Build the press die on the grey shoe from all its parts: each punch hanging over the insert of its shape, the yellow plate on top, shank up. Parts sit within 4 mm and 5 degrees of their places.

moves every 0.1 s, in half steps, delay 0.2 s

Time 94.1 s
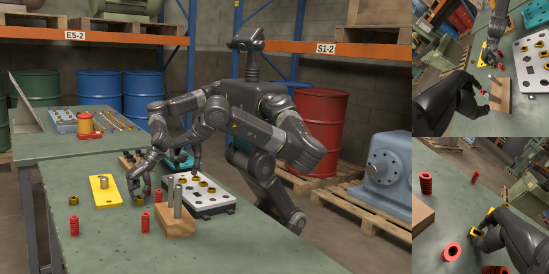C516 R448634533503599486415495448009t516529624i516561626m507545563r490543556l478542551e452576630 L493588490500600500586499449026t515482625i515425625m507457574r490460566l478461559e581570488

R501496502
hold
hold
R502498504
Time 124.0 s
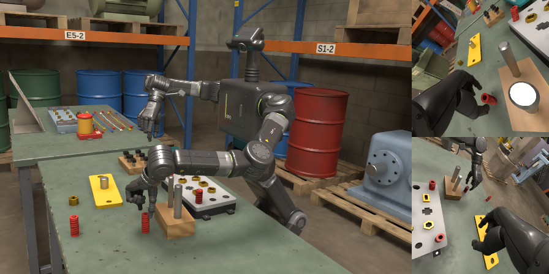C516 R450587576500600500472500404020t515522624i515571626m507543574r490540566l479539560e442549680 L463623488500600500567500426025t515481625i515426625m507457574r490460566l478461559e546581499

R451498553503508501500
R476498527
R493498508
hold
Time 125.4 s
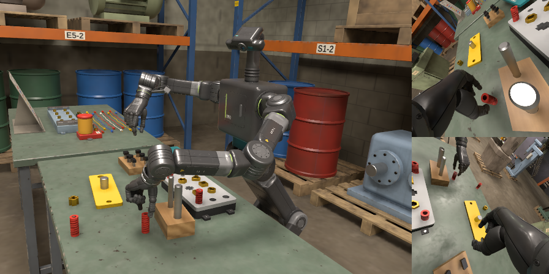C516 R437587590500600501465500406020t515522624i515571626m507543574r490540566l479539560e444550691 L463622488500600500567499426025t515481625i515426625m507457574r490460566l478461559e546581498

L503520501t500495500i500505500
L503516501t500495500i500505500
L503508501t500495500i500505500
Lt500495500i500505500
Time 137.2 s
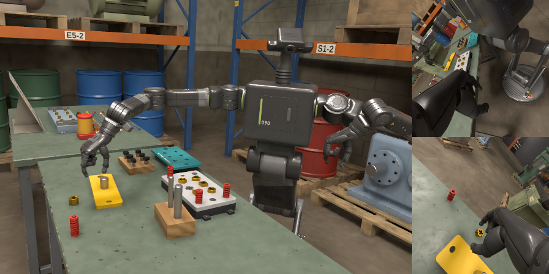C516 R409609525501600501421501438031t515515624i515578626m507543574r490540566l479539560e450557617 L620590529500600500582500443020t515478624i515429626m506457574r490459566l479461560e704566542

R439570505499522503500
R463576504499512503500
R483570502501506502500
R496556500
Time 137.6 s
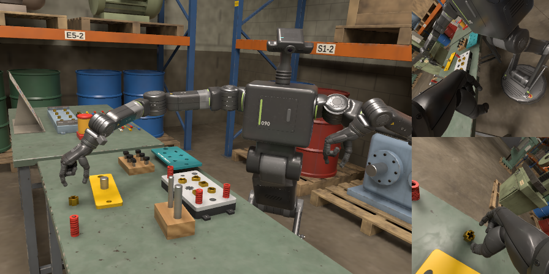C516 R392621527501600501410501456031t515515624i515578626m507543574r490540566l479539560e452560607 L620590529500600500582500443020t515478624i515429626m506457574r490459566l479461560e704566542

R502532499
hold
hold
hold
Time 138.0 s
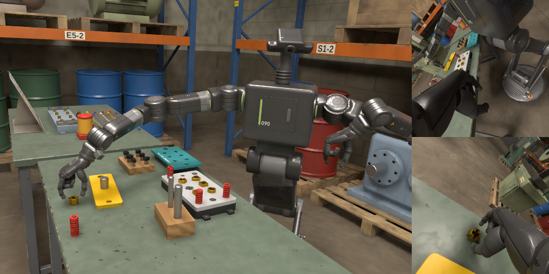C516 R391632527500600501410501457031t515515624i515578626m507543574r490540566l479539560e453565603 L620590529500600500582500443020t515478624i515429626m506457574r490459566l479461560e704566542

hold
R502496499
R503496496
hold
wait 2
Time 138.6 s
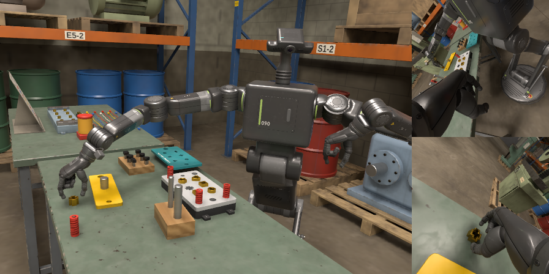C516 R391632527500600501410501457031t515515624i515578626m507543574r490540566l479539560e453565603 L620590529500600500582500443020t515478624i515429626m506457574r490459566l479461560e704566542

R503504501498502501500t500503500i500497500
R503510501t500505500i500494500
R503514501t500505500
R503512501t500505500i500494500
Rt500504500i500494500
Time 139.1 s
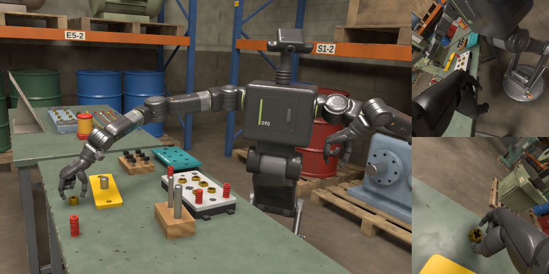C516 R391633527500600500409500458025t515518624i515574626m507543574r490540566l479539560e454566602 L620590529500600500582500443020t515478624i515429626m506457574r490459566l479461560e704566542

Rt500504500i500494500
Rt500504500i500494500
Rt500504500i500499500
Rt500504499i500494498
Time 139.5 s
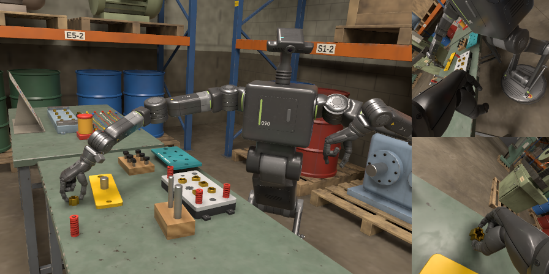C516 R391635527500600500409500458018t515523625i515568626m507543574r490540566l479539560e454566602 L620590529500600500582500443020t515478624i515429626m506457574r490459566l479461560e704566542

Rt500510498i501488497m500500498r500501498l500500498
Rt501516496i503482495m500500497r500500497
R501492502t501517496i503482495m500500497l501500497
R504462503500504500500t501519495m500500497r500500497
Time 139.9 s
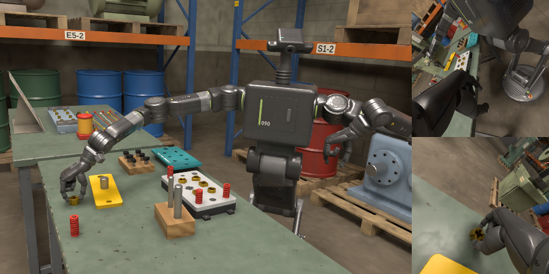C516 R391635527500600500409500458016t515523624i515566625m507543572r490541564l479539558e454566602 L620590529500600500582500443020t515478624i515429626m506457574r490459566l479461560e704566542

R511430503498510501500m500500497r500500497l501501497
R529414507498522501500m500500497
R547418511500538500500t502518495m500500497r500501497l500500498
R561440513502550499500i502482494m500500497l500500498
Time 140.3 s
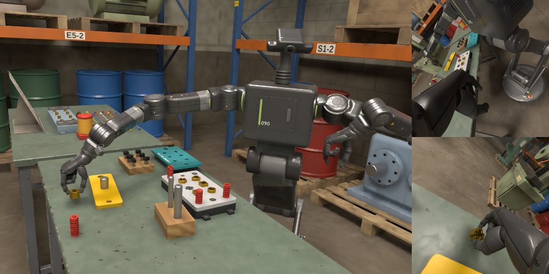C516 R393626527500600499407500463016t515524624i516566626m507543569r490540561l479540555e453563605 L620590529500600500582500443020t515478624i515429626m506457574r490459566l479461560e704566542

R569462515502558499500
R572482516502558499500m500500497r500501497l500501498
R571492514502558499500
R571498514502560499500
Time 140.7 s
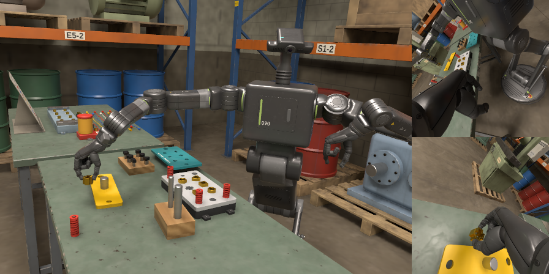C516 R405615530500600499400500499016t515524624i515566625m507543565r490541559l479540553e452558607 L620590529500600500582500443020t515478624i515429626m506457574r490459566l479461560e704566542

R572500516502560499500m500501499r500501499l500501499
R572500516502558499500
R572500516501560497500
R572500516501560497500e512498467
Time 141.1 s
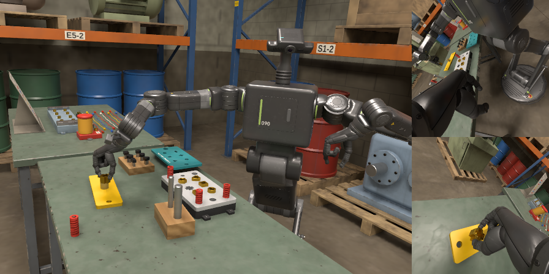C516 R420614533499600500408499540016t515524624i515566625m507544563r490542556l478541552e453558602 L620590529500600500582500443020t515478624i515429626m506457574r490459566l479461560e704566542

R572500516502560499500e512484467
R572498516502560499500e512478467
R572498516502560499500e512474467
R572498516501560497500e511468469
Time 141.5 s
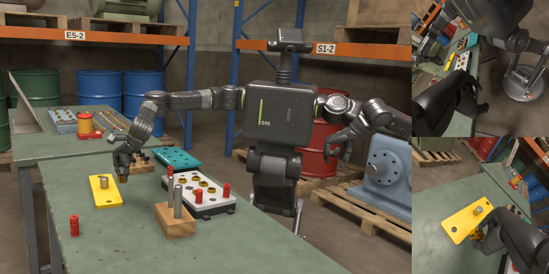C516 R434614536499600499434500575016t515524624i515566625m507544563r490542556l478541551e455558596 L620590529500600500582500443020t515478624i515429626m506457574r490459566l479461560e704566542

R570498517501560497500e509468479
R572498516501560497500e508478485
R572498516501560497500e506478490
R570500517501560497500e505472493 Le500496500
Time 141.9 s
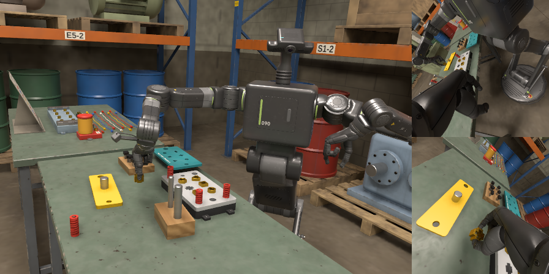C516 R451614540499600499476500597016t515524624i515566625m507544563r490542556l478541551e457551590 L620590529500600500582500443020t515478624i515429626m506457574r490459566l479461560e704566542

R570498517499560498500e504462495 Le500494500
R573500518501560497500e502472504
R572498516501560497500e495488512 Le500504500
R571498519501562497500e491500521
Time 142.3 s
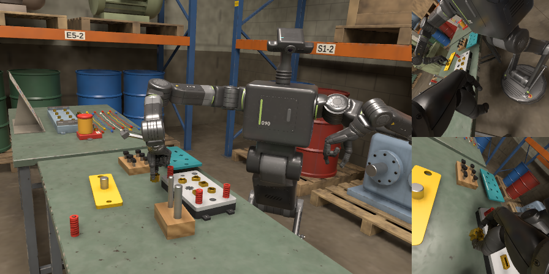C516 R465614543499600500519501598016t515524624i515566625m507544563r490542556l478541551e458545590 L621590529500600500582500443020t515478624i515429626m506457574r490459566l479461560e704565542

R571500519499560498500
R569496515499560498500
R570500517499560498500
R572504516499560498500
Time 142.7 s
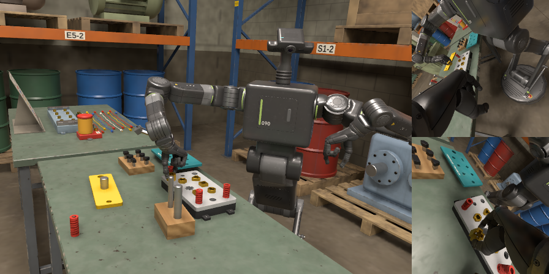C516 R480614547499600500558501581016t515524624i515566625m507544563r490542556l478542551e455545595 L620590529500600500582500443020t515478624i515429626m506457574r490459566l479461560e704566542

R567510514499558498500
R549528510500542496500
R528544505500524496500
R510534502499510498500
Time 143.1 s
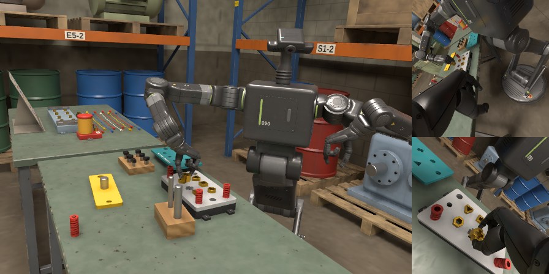C516 R493617550499600500584501554016t515524624i515566625m507544563r490542556l478542551e453547602 L621590529500600500582500443020t515478624i515429626m506457574r490459566l479461560e704566542

R503512501
hold
hold
Rt500518496m500501500
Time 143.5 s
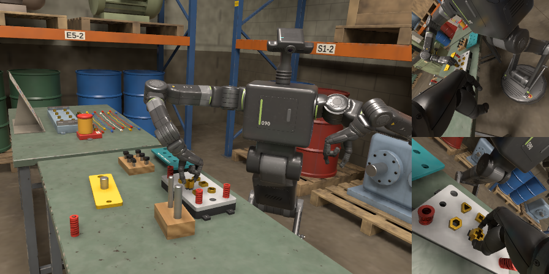C516 R494622550500600500586500551016t515524624i515566625m507544563r490542556l478541551e453549602 L620590529500600500582500443020t515478624i515429626m506457574r490459566l479461560e704566542

R500498500
hold
R500500500
hold
hold
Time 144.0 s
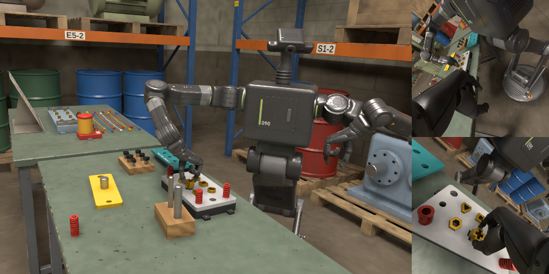C516 R494622550500600500586500551017t514524624i515566625m507545563r490542556l478542551e453549602 L621590529500600500582500443020t515478624i515429626m506457574r490459566l479461560e704566542

hold
R499498503500502500500
R498502505500506500500
R498504505500508500500
R497508504
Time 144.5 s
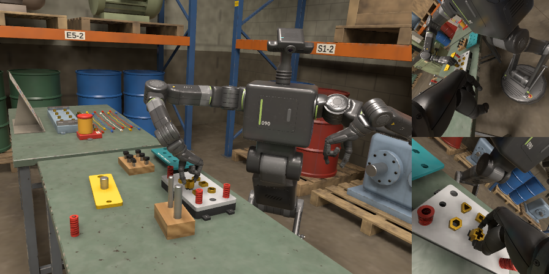C516 R494622550500600500587500549017t514524624i515566625m507545563r490542556l478542551e453549603 L621590529500600500582500443020t515478624i515429626m506457574r490459566l479461560e704566542

R499510503t502519495i503483495
R501510502
R500510500
R498510501
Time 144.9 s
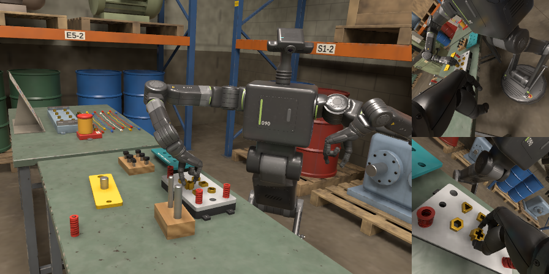C516 R494625551500600500588500547017t514524624i515566625m507545563r490542556l478541551e452550603 L621590529500600500582500443020t515478624i515429626m506457574r490459566l479461560e704566542

R498510501
R500508500
hold
hold
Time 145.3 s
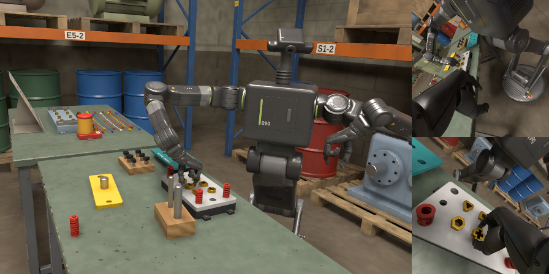C516 R494627551500600500588500547017t514524624i515566625m507545563r490542556l478542551e452551603 L621590529500600500582500443020t515478624i515429626m506457574r490459566l479461560e704566542

Rt502514497i502487497 L500470500
Rt501505499i501495499 L501438502
R498498501t500499500i500501500 L498416501
R498492501i500501500 L498412501
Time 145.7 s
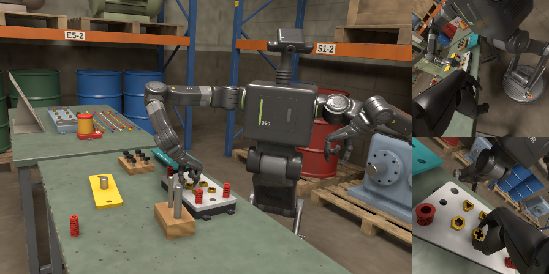C516 R494627550500600500588500547017t515524624i516567626m507545563r490542556l478541551e453551603 L621584529500600500582500443020t515478624i515429626m506457574r490459566l479461560e703566540

R498466501t500498500i500502500 L498408501
R500434500t500498500i500502500 L501410502
R501410502t500495500i500506500m500499502r500499501l500499501 L501424502
R501400502i500507500m500499505r500497503l500499504 L501442502
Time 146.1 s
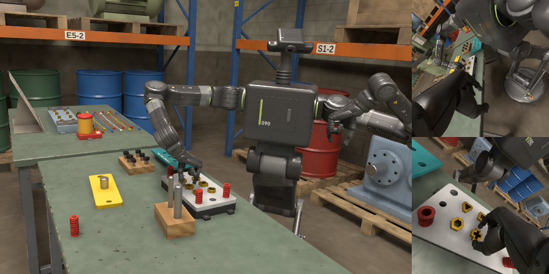C516 R494622550500600500588500547020t515522624i516569626m507545563r490542556l478541551e452550603 L620567529500600500582500443020t515478624i515429626m506457574r490459566l479461560e697565533

R501396502m500498507r500498506l500499503 L501468502
R500396500m500499507l501499505 L501488502
R502398499m499500506r500500503l501499504e505462504
R502396499r500500502l501499504
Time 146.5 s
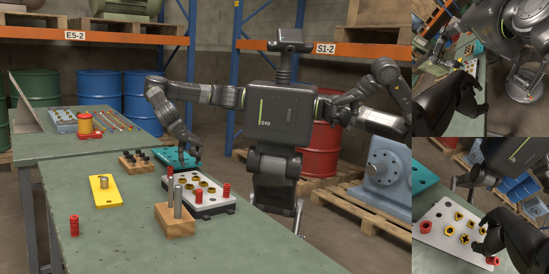C516 R494599551500600499588500547027t515518624i516576626m507543570r490540561l478540555e452542608 L621557529500600500583500444020t515478624i515429626m506457574r490459566l479461560e691562526

R501396502r500500502
R501398502m500500501r500500502
R500398500r500500502l500500501
R500400500r500500502
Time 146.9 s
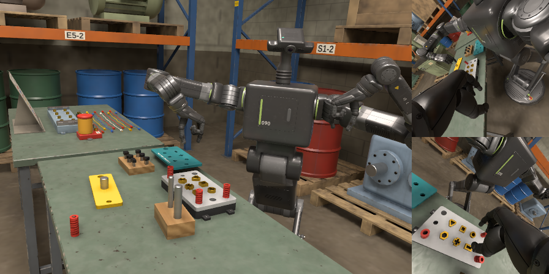C516 R494577551500600500588500547027t515517624i516576626m506544573r490540564l479539559e453535608 L621557529500600500582500443020t515478624i515429626m506457574r490459566l479461560e691562526

R500414500
R500432500e511470494
R501462502
hold
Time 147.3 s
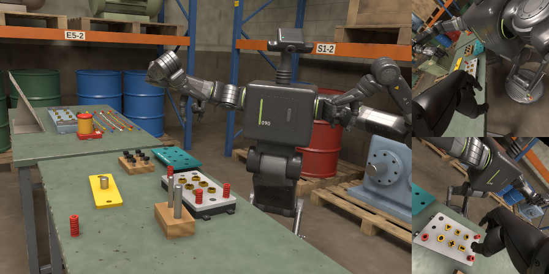C516 R494561550500600500588500547027t515517624i516576626m506543574r490540566l479539560e455530607 L621557529500600500582500443020t515478624i515429626m506457574r490459566l479461560e691562526

hold
hold
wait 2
B500500495
B501500487
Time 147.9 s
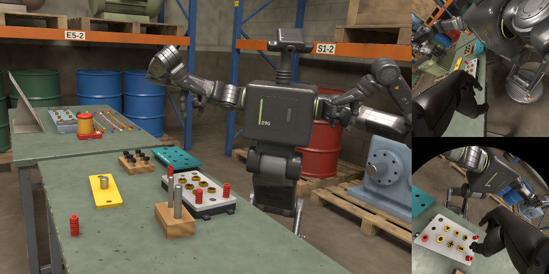C516 R494558551500600500588500547027t515517624i516576626m506543574r490540566l479539560e456527607 L621557529500600500582500443020t515478624i515429626m506457574r490459566l479461560e691562526

B502500477
B503499468
B503499460
B503499452
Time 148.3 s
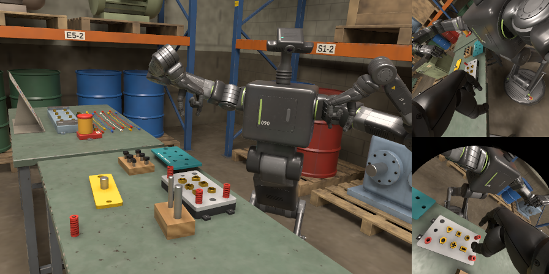C516 R490558556500600500591500541027t515517624i516576626m506543574r490540566l479539560e455527614 L615557526500600500579500438020t515478624i515429626m506457574r490459566l479461560e686562519

R498498501 B504499443
B505499437
B505499431
B505498426
